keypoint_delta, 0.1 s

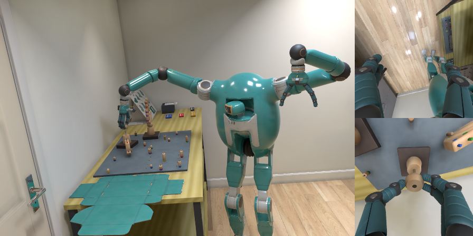R -406 557 2026, -15 99 5, -32 0 -95, 31, tips 0 -25 145, 12 23 146, -12 24 146. L 525 383 1469, 0 100 0, -90 0 43, 126, tips 0 75 145, 12 -74 147, -12 -74 147. Base. Camera 1560, -3 26 97, 99 11 0

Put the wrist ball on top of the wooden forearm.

R500519500495500486505500514t500506498i500495499m500495499 L500500500 B500500500
